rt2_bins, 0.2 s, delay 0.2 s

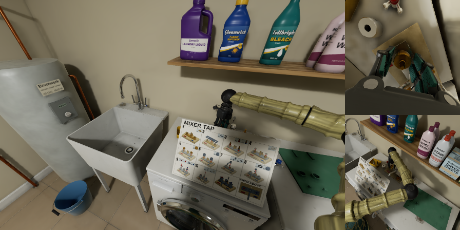R 749 -411 938, 0 0 -100, 28 -96 0, 50. Base. Camera 138 -11 1475, 83 -9 -56, -11 -99 0

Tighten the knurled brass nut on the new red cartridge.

0 128 128 128 128 129 128 187 128 128 128
